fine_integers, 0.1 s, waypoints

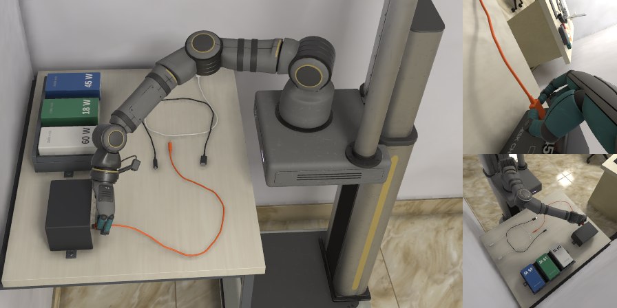R 572 264 45, 29 9 -95, -12 99 6, 6, tips 17 25 91, 16 50 91, 5 38 53. Base. Camera 413 1276 1281, -10 -71 -70, -99 9 5
57206,26358,4507,-1532,28385,1070,624,1724,2506,9074,1605,4996,9148,505,3785,5322,0,0,0

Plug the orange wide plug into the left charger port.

58317,26293,4486,-1496,28354,1075,0,1735,4400,8069,1852,3323,7967,505,3788,5322,59,7,9
